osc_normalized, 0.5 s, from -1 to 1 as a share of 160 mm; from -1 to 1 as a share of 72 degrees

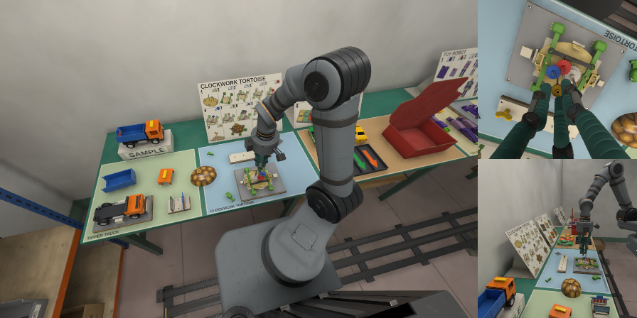R 417 -40 101, 0 0 -100, -91 42 0, 18. Base. Head -13 54. Camera 11 152 767, 57 -14 -81, -23 -97 0

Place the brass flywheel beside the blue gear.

[0.002, 0.003, -0.025, 0.000, 0.000, 0.000, 0.83, 0.000, 0.000, 0.000, 0.000, 0.000]
